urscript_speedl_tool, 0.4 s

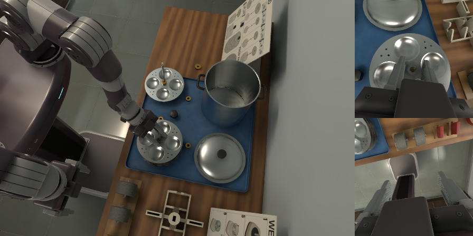R -265 630 63, 0 100 0, -24 0 -97, 94. L -70 862 274, 56 74 -38, -56 0 -83, 35. Base. Camera 971, 0 92 39, 100 0 0

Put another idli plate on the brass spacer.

speedl(in_tool([0.000, 0.000, 0.000, 0.00, 0.00, 0.00]), a=5) # right
rq_move(0) # right
speedl(in_tool([-0.007, 0.001, 0.013, 0.00, 0.00, 0.00]), a=5) # left
rq_move(160) # left
set_base([0.000, 0.000, 0.000])
